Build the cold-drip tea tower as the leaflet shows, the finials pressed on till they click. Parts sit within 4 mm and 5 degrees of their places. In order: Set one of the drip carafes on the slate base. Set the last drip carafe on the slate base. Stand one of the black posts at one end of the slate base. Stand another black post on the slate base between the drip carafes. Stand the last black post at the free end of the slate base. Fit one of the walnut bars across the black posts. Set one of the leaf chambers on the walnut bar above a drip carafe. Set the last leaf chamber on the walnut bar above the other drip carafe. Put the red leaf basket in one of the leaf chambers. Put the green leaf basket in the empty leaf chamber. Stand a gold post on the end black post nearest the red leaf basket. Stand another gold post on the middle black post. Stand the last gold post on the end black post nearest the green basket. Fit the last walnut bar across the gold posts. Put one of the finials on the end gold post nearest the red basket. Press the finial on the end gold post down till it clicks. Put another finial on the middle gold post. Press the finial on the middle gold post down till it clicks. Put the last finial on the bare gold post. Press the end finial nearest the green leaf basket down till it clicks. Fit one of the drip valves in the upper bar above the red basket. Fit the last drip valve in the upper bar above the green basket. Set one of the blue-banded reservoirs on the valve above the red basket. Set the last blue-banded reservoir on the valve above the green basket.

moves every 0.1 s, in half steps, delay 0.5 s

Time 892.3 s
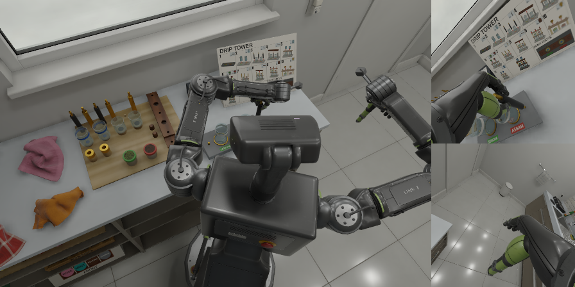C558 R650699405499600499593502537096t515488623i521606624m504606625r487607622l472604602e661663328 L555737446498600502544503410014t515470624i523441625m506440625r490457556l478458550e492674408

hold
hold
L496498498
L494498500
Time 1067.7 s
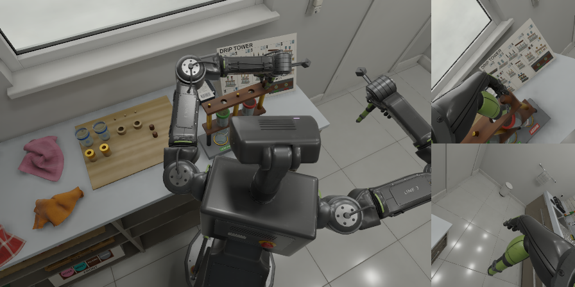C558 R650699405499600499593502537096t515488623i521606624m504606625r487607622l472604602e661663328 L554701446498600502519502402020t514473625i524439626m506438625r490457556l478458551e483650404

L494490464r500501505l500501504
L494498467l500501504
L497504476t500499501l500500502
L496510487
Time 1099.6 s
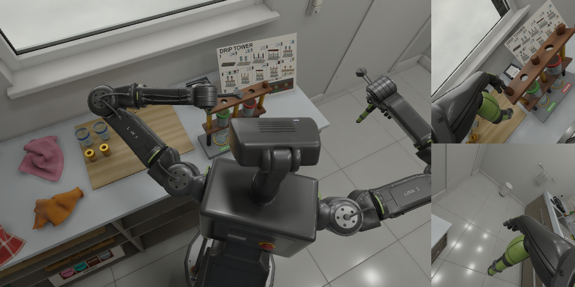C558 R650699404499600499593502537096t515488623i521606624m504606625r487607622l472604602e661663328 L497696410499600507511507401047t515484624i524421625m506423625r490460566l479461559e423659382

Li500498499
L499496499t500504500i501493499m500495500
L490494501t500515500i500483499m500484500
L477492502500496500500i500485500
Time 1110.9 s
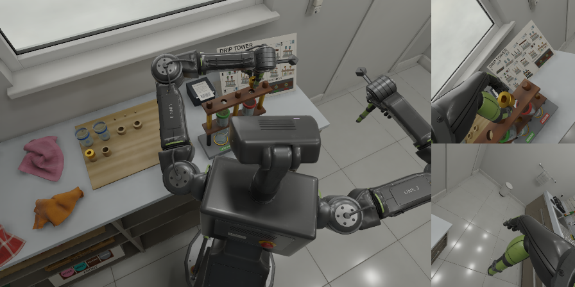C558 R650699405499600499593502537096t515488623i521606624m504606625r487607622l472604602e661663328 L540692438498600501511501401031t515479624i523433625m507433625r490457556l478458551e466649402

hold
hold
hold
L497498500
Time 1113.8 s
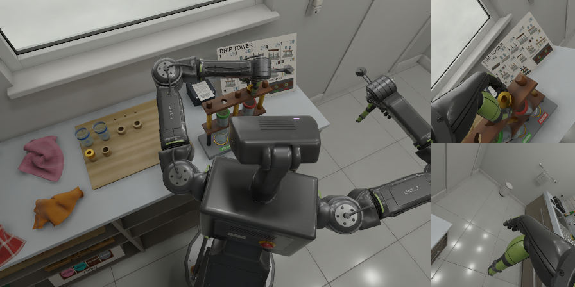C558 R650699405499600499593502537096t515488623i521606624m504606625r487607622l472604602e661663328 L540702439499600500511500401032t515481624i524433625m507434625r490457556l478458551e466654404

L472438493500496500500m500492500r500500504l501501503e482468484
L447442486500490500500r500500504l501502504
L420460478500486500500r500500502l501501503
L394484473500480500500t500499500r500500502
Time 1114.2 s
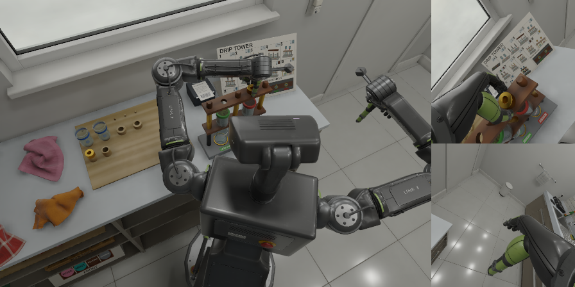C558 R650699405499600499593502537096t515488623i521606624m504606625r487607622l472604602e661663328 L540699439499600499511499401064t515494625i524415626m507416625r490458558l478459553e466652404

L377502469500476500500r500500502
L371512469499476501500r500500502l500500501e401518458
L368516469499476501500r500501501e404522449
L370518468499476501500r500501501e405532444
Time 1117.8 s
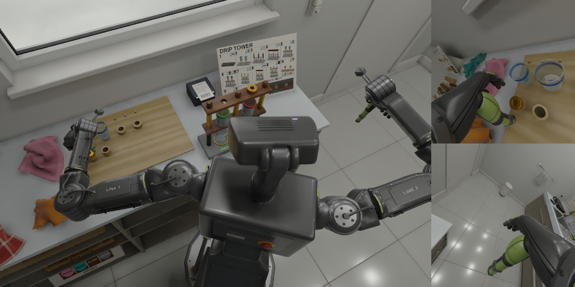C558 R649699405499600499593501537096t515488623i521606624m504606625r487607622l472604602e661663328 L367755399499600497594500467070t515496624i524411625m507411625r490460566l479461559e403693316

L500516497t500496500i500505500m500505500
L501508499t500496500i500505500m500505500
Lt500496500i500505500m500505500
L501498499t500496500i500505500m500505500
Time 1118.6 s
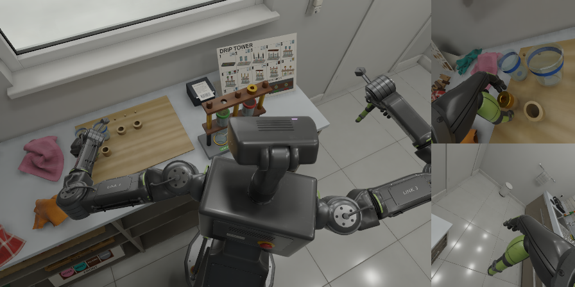C558 R649699405499600499593501537096t515488623i521606624m504606625r487607622l472604602e661663328 L368768399499600499594501467051t515488624i524421625m507422625r490460566l479461559e403695318

Lt500495500i500505500m500505500
Lt500495500i500505500m500501500
Lt500499500i500501500m500501500
Lt501492499i500503499m499504499r500500499l500499499
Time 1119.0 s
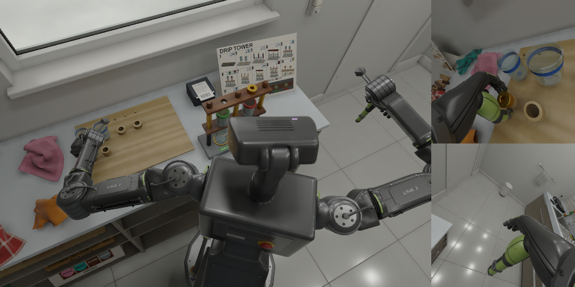C558 R649699405499600499593501537096t515488623i521606624m504606625r487607622l472604602e661663328 L368768399499600499594501467040t515483624i524428626m507428625r490460566l479461559e403695318

Lt501486497i499506498m499508497r500500497l501500498
Lt501481496i499509498m499510497l501500497
Lr500500497l501500497
Lt501482496i499510498m500510497r500500497
Lt501484497i499508498m500509497r500500497l500500498
Lt501487497i499506498m500507497r500500497l500500498
Lr500500497l500500498
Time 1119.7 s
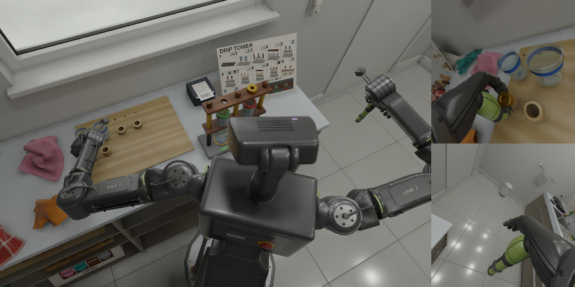C558 R649699405499600499593501537096t515488623i521606624m504606625r487607622l472604602e661663328 L368768399499600499594501467032t515479624i524432625m506432625r490460564l479461558e403695318

Lm500507498l500499498
L504496499r500499497l500499498
hold
L504496499
Lr499499499l500499499
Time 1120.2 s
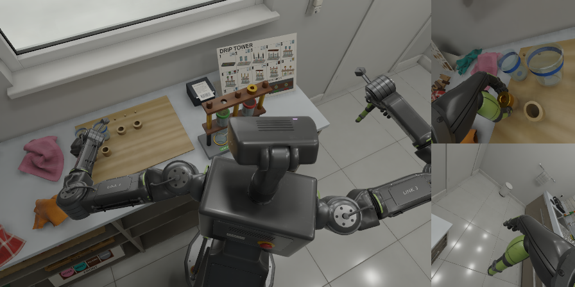C558 R649699405499600499593501537096t515488623i521606624m504606625r487607622l472604602e661663328 L368768399499600499594501467032t515479625i524433625m506432625r490460560l479461554e403695318

hold
Lt501485497i499508498m500508497r499499499l500499499
L503488497t501487498i499507499r500498499
L503476497t501485497
L507454499500502500500t501484497i498509498m500509497
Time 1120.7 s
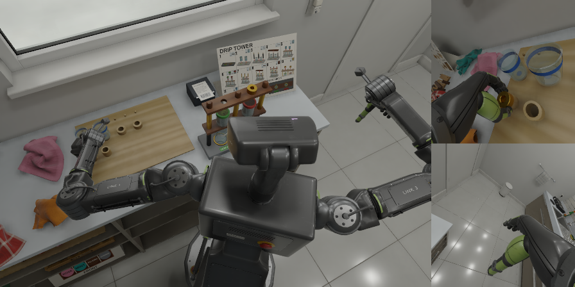C558 R649699405499600499593501537096t515488623i521606624m504606625r487607622l472604602e661663328 L368768399498600499594501467032t515479624i524433625m506432626r490458556l478459551e403695318

L511430500t501482496m500510497
L528414501500506500500e502494482
L549408506500512500500t501484497i499508498e504500483
L573412511500518500500t501482496
L593424515500522500500
L605432517500526500500
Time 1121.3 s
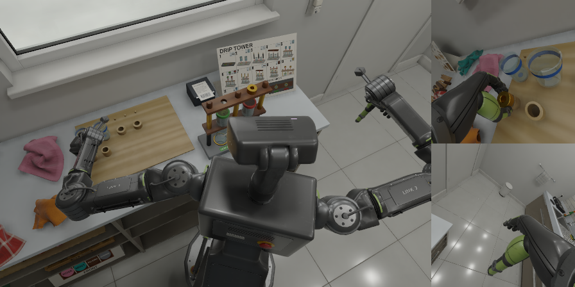C558 R649699405499600499593501537096t515488623i521606624m504606625r487607622l472604602e661663328 L368763399498600499594501467031t515478624i524433626m506431626r490457556l478459551e403695317

L611434520500526500500e495494513
L614434520500526500500e493496525
L614436520500528500500e493494539
L612436519499528499500e491488549
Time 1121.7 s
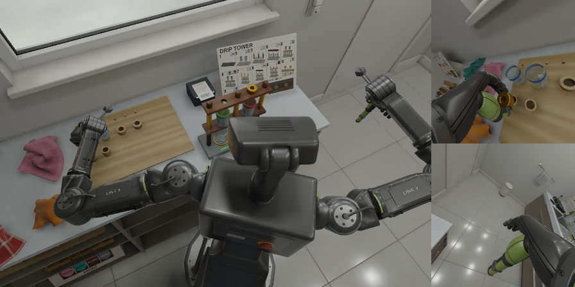C558 R649699405499600499593501537096t515488623i521606624m504606625r487607622l472604602e661663328 L378745401498600500591501459031t515478624i524434626m507432626r490457556l478459551e404694313

L612436519499528499500e490484560
L612436519500528500500
L614434520500526500500
L612434519499526499500
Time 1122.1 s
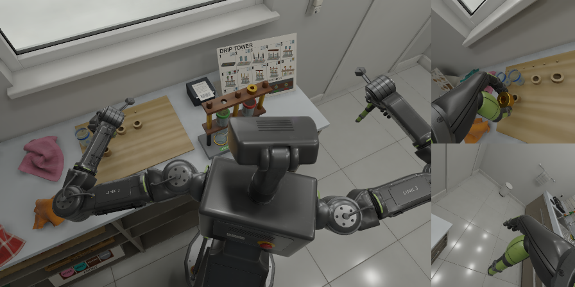C558 R649699405499600499593501537096t515488623i521606624m504606625r487607622l472604602e661663328 L401731404497600500582502443031t515478624i524434626m507432626r490457556l478459551e403692315

L612436519499528499500
L612436519501528499500
L612434519501526499500
L611434517500526500500
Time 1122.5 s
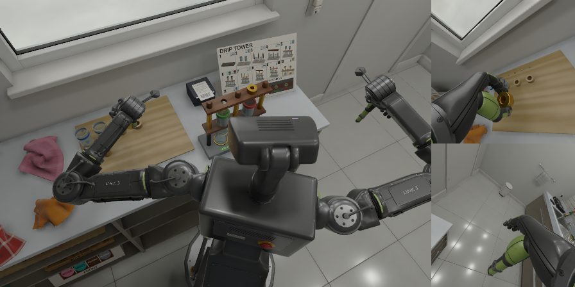C558 R649699405499600499593501537096t515488623i521606624m504606625r487607622l472604602e661663328 L428716409497600501567503426031t515478624i524434626m507432626r490457556l478459551e401686332

L611434517500528500500
L611436517499528499500e552430586
L613438516499526499500
L613446516500526500500
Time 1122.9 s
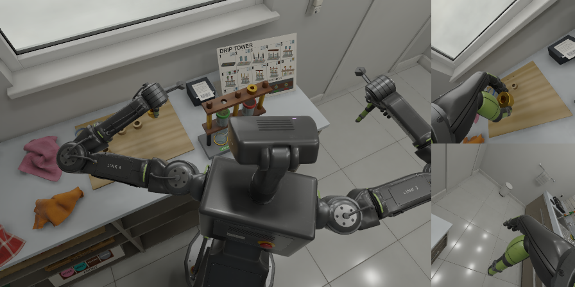C558 R649699405499600499593501537096t515488623i521606624m504606625r487607622l472604602e661663328 L451703413497600502551503414031t515478624i524434626m507432626r490457556l478459551e404676354

L617458518501528499500
L614478517501528499500
L607502516501528499500e569470551
L590520515500524500500
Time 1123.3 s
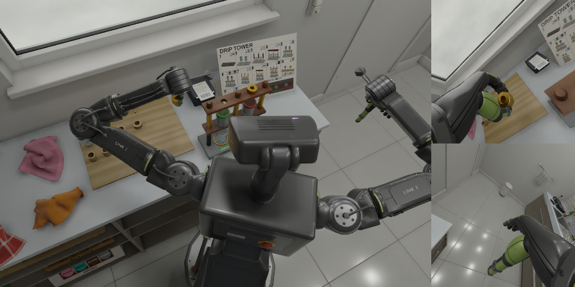C558 R650699405499600499593501537096t515488623i521606624m504606625r487607622l472604602e661663328 L472691417497600502535503406031t515478624i524434626m507432626r490457556l478459551e412665369

L567530511501518499500
L541528506501510499500
L514514501t502482496m499511496
hold
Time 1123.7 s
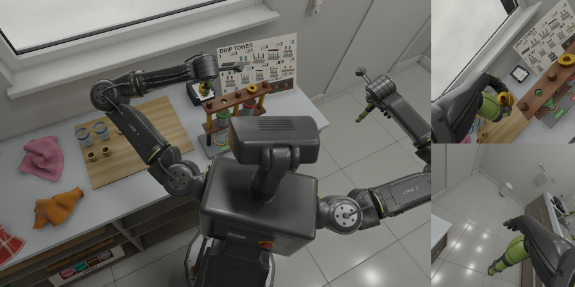C558 R650699405499600499593502537096t515488623i521606624m504606625r487607622l472604602e661663328 L497683421497600502516503401031t514478624i524434626m507432626r490457556l478459551e428653385

hold
hold
hold
L496498498
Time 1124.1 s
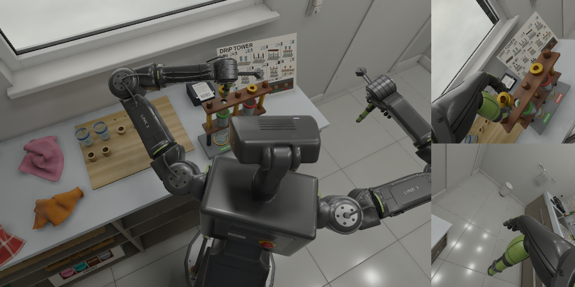C558 R650699405499600499593502537096t515488623i521606624m504606625r487607622l472604602e661663328 L513688424497600503502503400031t514478624i524434626m507432626r490457556l478459551e438652392

hold
hold
hold
L496512501496500498500
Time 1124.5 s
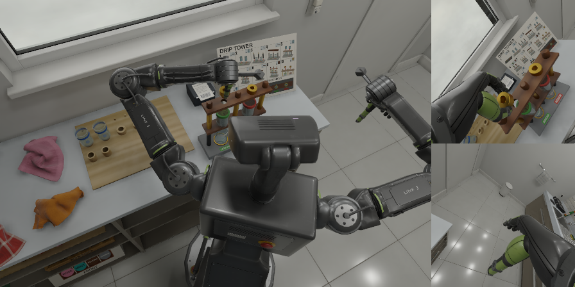C558 R650699405499600499593502537096t515488623i521606624m504606625r487607622l472604602e661663328 L513689423497600503502503400031t515478624i524434625m506432626r490457556l478459551e438652392

L494528505493500498500
L495532507494500497500
L497526503496500498500
L499514499
hold
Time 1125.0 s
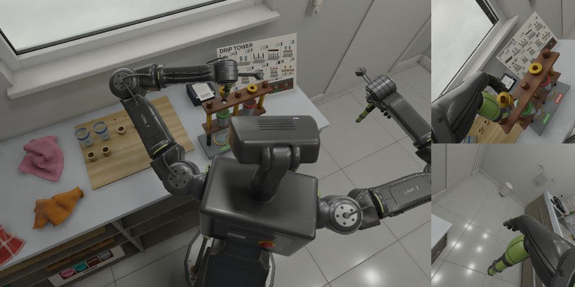C558 R650699405499600499593502537096t515488623i521606624m504606625r487607622l472604602e661663328 L513689424497600503502503400031t515478624i524434625m506432626r490457556l478459551e438652392

hold
hold
hold
L500498500
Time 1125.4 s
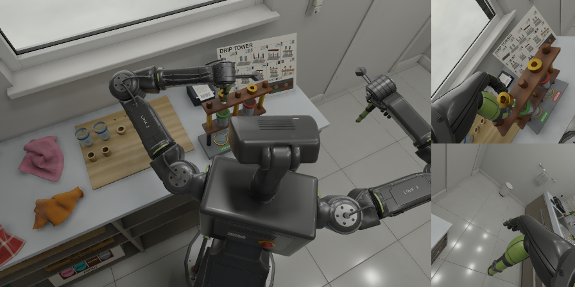C558 R650699405499600499593502537096t515488623i521606624m504606625r487607622l472604602e661663328 L512695425498600498502498400031t515478624i524434625m506432626r490457556l478459551e437656393

L501500499
L501502499
L500504497
L499506499
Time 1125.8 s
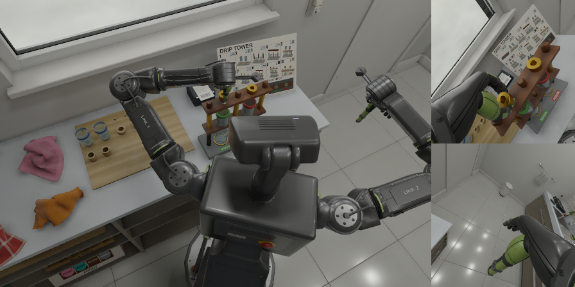C558 R650699405499600499593502537096t515488623i521606624m504606625r487607622l472604602e661663328 L513696425498600498502498400031t515478624i524434625m506432626r490457556l478459551e437656393

L497506497
L497506500
L497508500
L499508499
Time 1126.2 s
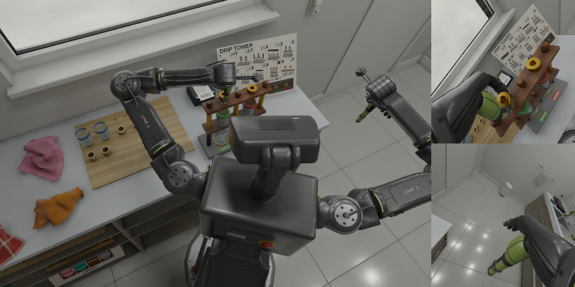C558 R650699405499600499593502537096t515488623i521606624m504606625r487607622l472604602e661663328 L513697425498600498502498400031t515478624i524434625m506432626r490457556l478459551e437656393

L499508499
L499508499
L499510499
L499508499
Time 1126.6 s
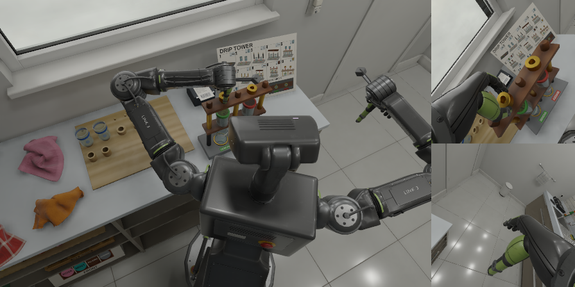C558 R650699405499600499593502537096t515488623i521606624m504606625r487607622l472604602e661663328 L513699425498600498502498400031t515478624i524434625m506432626r490457556l478459551e437657393

L499504499
hold
L499498499
hold
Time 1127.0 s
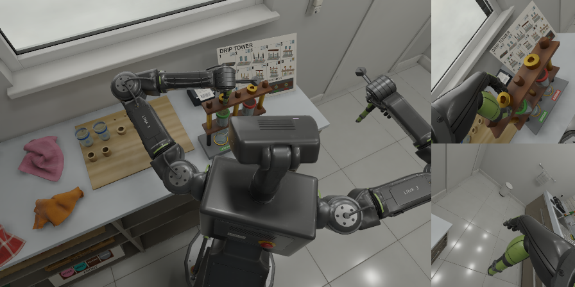C558 R650699405499600499593502537096t515488623i521606624m504606625r487607622l472604602e661663328 L513701425498600498502498400031t515478624i524434625m506432626r490457556l478459551e437658394

hold
hold
hold
hold
L497498497t501487497i499506498m500508497
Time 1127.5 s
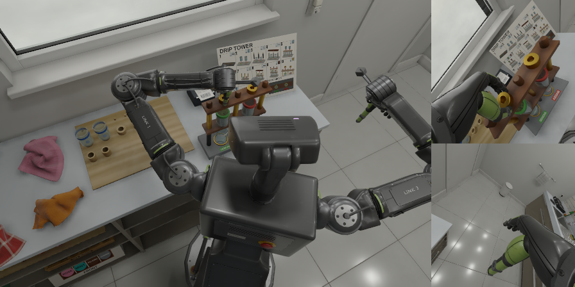C558 R650699405499600499593502537096t515488623i521606624m504606625r487607622l472604602e661663328 L513702425498600498502498400031t515478624i524434625m506432626r490457556l478459551e437659394

L497496497t500495499i500502499m500503499
L499494499t500501500i500499500m500499500
L499492499t500503500i500497500m500497500
L499482499t500504500i500495500m500495500
L497472497t500516500i500481500m500482500r500502504l500500503
L487456498t500525500i500471500m500473500r500501503l500501503
L473446497500496500500t500523500i500472500m500474500r500502507l501502506
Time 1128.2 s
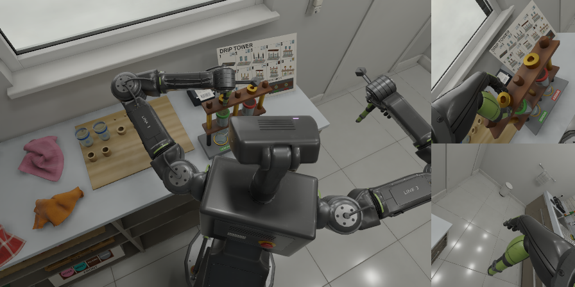C558 R650699405499600499593502537096t515488623i521606624m504606625r487607622l472604602e661663328 L513702425498600498502498400031t515479624i524434625m506432626r490457556l478459551e437659394

L446454498501492499500m500484499r500501504l500501503
L418476499500488500500r500500504
L394504500500484500500r500500502l500500502
L378528501500480500500r500500502e422540433
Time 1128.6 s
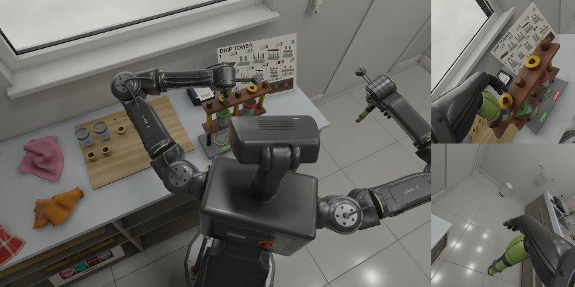C558 R650699405499600499593502537096t515488623i521606624m504606625r487607622l472604602e661663328 L513697425498600498502498400054t515489625i524421626m506420626r490458558l478459552e437657393

L373542500500478500500r500500502e424546423
L375546501501480501500r500500502l501500502
L377550499500480503500r500501501
L378550501501480501500r500501501
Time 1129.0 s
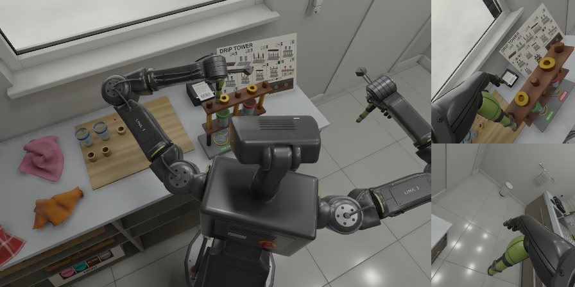C558 R650699405498600499593502537096t515488623i521606624m504606625r487607622l472604602e661663328 L503690425499600499508499400094t515508624i524399625m506399625r490459563l478460556e430657388

L380550499501480501500
L380550499500480500500
L378550501500480500500
L378550501501480501500e486528426
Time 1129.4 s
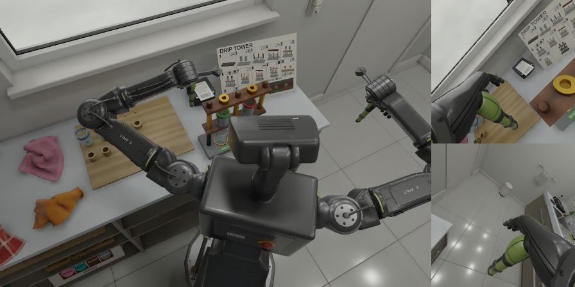C558 R649699405499600499593502537096t515488623i521606624m504606625r487607622l472604602e661662328 L473699426499600498524499403095t515508624i524398625m506399625r490459565l479461559e410670367

L380548499501480501500e490528436
L380548499501480501500
L380550499501480501500
L378550501501480501500
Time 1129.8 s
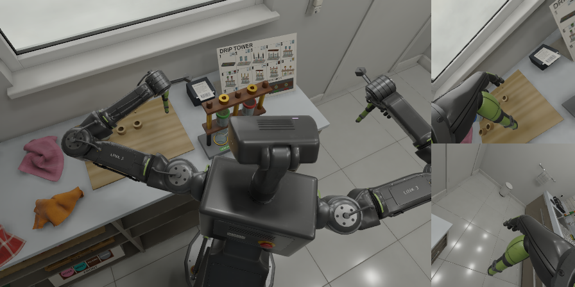C558 R649699405499600499593502537096t515488623i521606624m504606625r487607622l472604602e661662328 L450709426500600498536498407095t515508624i524398625m506399625r490460566l479460559e404677353

L378548501501480501500
L378548501501478501500e501508486
L384548501501480501500
L391544500501482501500
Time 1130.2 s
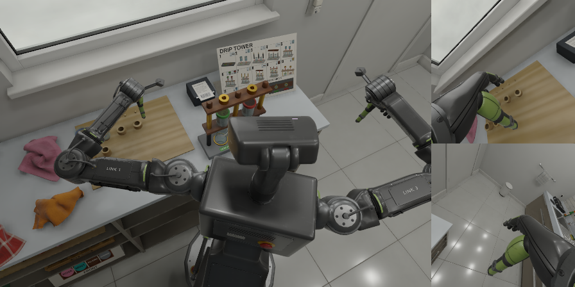C558 R649699405499600499593502537096t515488623i521606624m504606625r487607622l472604602e661663328 L424720427500600498549498413095t515508624i524398625m506399625r490460566l479460559e401683338

L408538500501484501500
L431526501501488501500
L463512501501492501500
L489500500
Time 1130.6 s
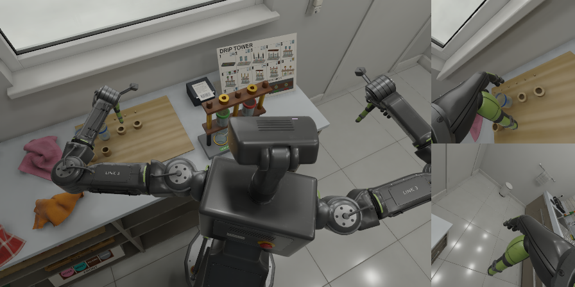C558 R649699405499600499593502537096t515488623i521606624m504606625r487607622l472604602e661663328 L397732428500600498562498422095t515508624i524398625m506399625r490460566l479460559e401684333

hold
L504496499
L504500499t500495500i500505500m500505500
L503520497501500501500
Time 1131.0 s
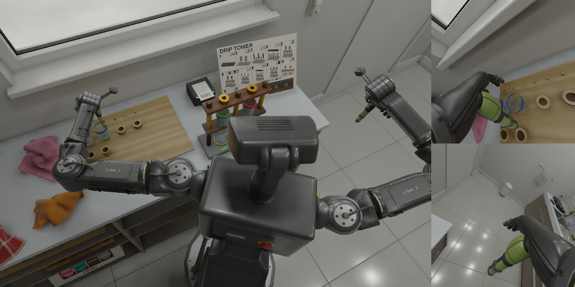C558 R649699405499600499593501537096t515488623i521606624m504606625r487607622l472604602e661663328 L375741428500600497571498430095t515508624i524398625m506399625r490460566l479460559e401683336

L504542496t500495500m500505500
L504556496503500500500t500496500i500504500m500505500
L503556497t500495500i500504500m500505500
L502546496t500495500i500504500m500505500e502506509
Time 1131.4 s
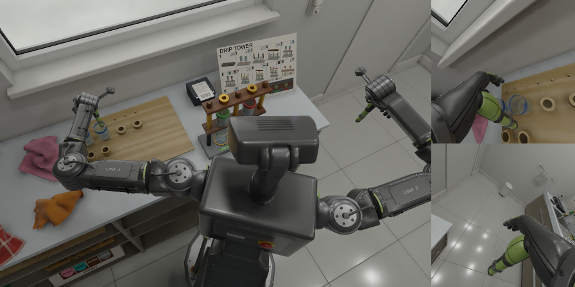C558 R649699405499600499593502537096t515488623i521606624m504606625r487607622l472604602e661663328 L375741428499600498572499430095t515508624i524398625m506399625r490460566l479460559e401683336

L502532496t500495500i500504500m500505500
L501518499t500495500i500504500m500505500
L503510497t500495500i500504500m500505500
Lt500496500i500504500m500505500
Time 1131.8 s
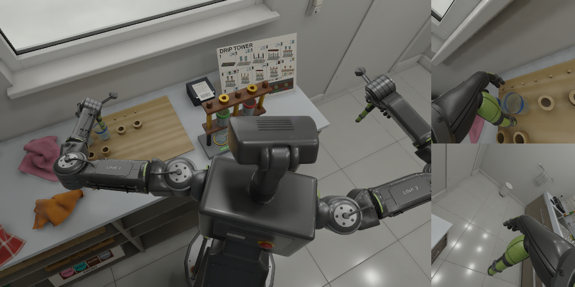C558 R649699405499600499593501537096t515488623i521606624m504606625r487607622l472604602e661663328 L376750428499600499572500430083t515502624i524404626m506405625r490460566l479460559e401682337

Lt500496500i500504500m500505500
L500496497t500496500i500504500m500505500
Lt500496500i500504500m500505500
Lt500496500i500505500m500505500
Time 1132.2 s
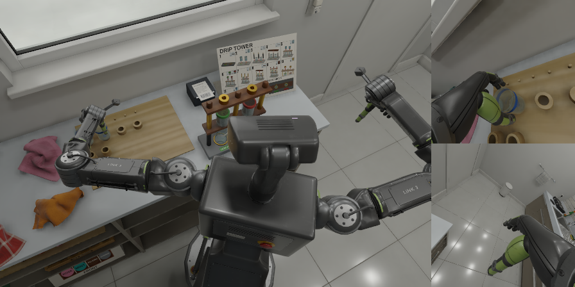C558 R649699405499600499593501537096t515488623i521606624m504606625r487607622l472604602e661662328 L376758428499600499571500430071t515496624i524410626m506411625r490460566l479460559e401683339

Lt500496500i500505500m500505500
Lt500501500i500505500m501500500
Li500505500
Li500502500
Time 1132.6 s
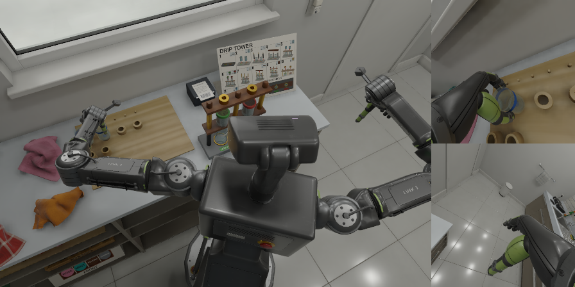C558 R649699405499600499593501537096t515488623i521606624m504606625r487607622l472604602e661662328 L376759428499600499571500430059t515490624i524415626m506418625r490460566l479460559e401683339

Lt501491499i500503499m500505499r500500499l500500499
Lt501481498i499506499m499509498r500500497l500500497
Lt502476497i499510499m499511498
Li499510499r500500497
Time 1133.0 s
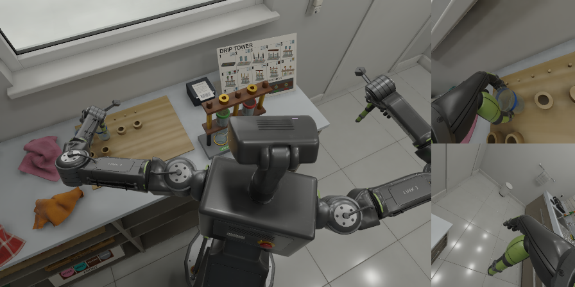C558 R649699405499600499593501537096t515488623i521606624m504606625r487607622l472604602e661662328 L376759428499600499571500430054t515489624i524420626m506420625r490460566l479460559e401683339

Lt501477496i499512498m500512497r500500497l501499498
Ll501499498
Lr500500497l501499498
Lr500500497l500500498
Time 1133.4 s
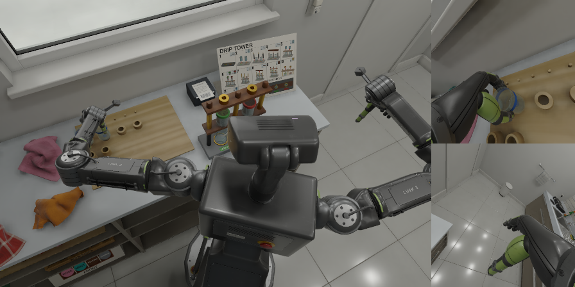C558 R649699405499600499593501537096t515488623i521606624m504606625r487607622l472604602e661662328 L376759428499600499572500430053t515489624i524421625m507421625r490460565l479460558e401683339

hold
L503494497r500499497l500500498
L506494497
hold
Lr499499499l500499499
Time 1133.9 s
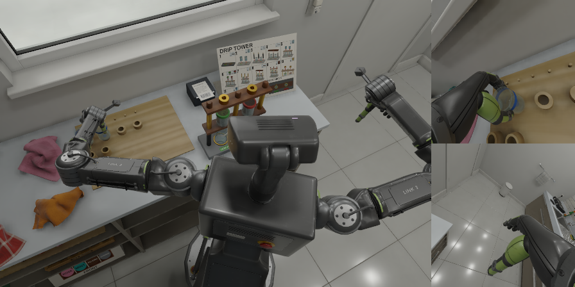C558 R649699405499600499593501537096t515488623i521606624m504606625r487607622l472604602e661662328 L376759428499600499572500430051t515488624i524422625m506422625r490460560l479459554e401683339

hold
hold
L503482497r500498499
L506466497
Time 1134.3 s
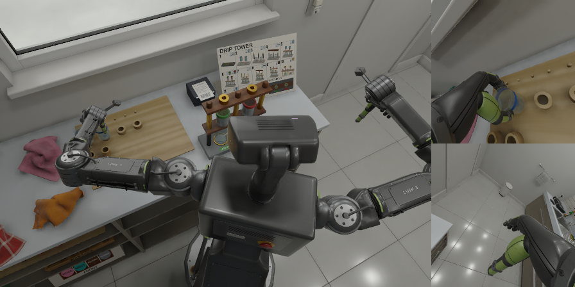C558 R649699405499600499593501537096t515488623i521606624m504606625r487607622l472604602e661662328 L376759428499600499572500430051t515488624i524422625m506422625r490459557l479459552e401683339

L520446498500504500500
L537432499500506500500
L561424501500508500500
L582424503500510500500
L597428505499514501500
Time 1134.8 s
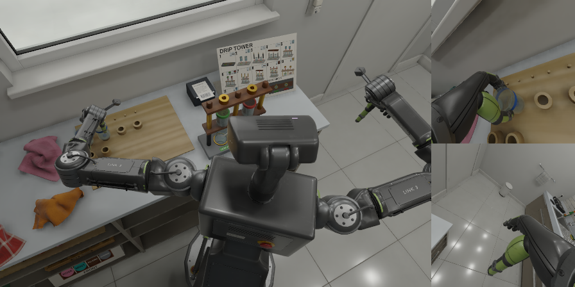C558 R649699405499600499593501537096t515488623i521606624m504606625r487607622l472604602e661662328 L376757428499600499572500430051t515488624i524422625m506422625r490458556l478458551e401683338

L606432506499514501500e501506510
L612434506500514500500e501502518
L612434506500516500500e502496528
L610434505499516499500
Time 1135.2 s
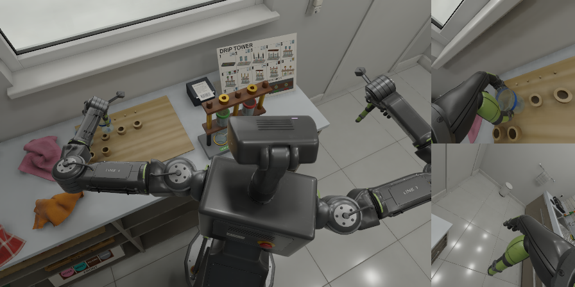C558 R649699405499600499593501537096t515488623i521606624m504606625r487607622l472604602e661662328 L386743428499600500568501427051t515488624i524422625m506422625r490457556l478458551e401683334

L610434505499516499500
L610434505499514499500
L612434506500514500500
L612434506500516500500
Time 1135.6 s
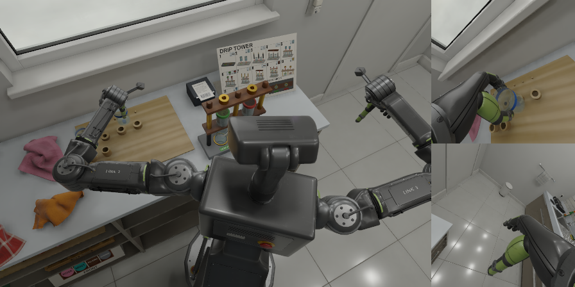C558 R649699405499600499593502537096t515488623i521606624m504606625r487607622l472604602e661663328 L408728430498600500560502420051t515488624i524422625m506422625r490457556l478458551e401684335

L610434505499516499500
L610434505499516499500
L609434503500514500500
L609434503500514500500e543452580
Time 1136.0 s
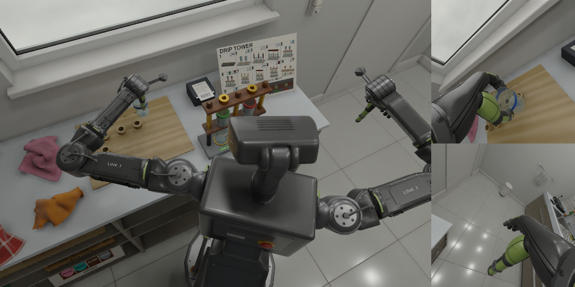C558 R649699405499600499593501537096t515488623i521606624m504606625r487607622l472604602e661663328 L431715431498600500551501414051t515488624i524422625m506422625r490457556l478458551e402680344

L609436503500514500500e551446576
L610436505500516500500e559444573
L609436506500516500500e564444566
L609436506501514499500e574444562
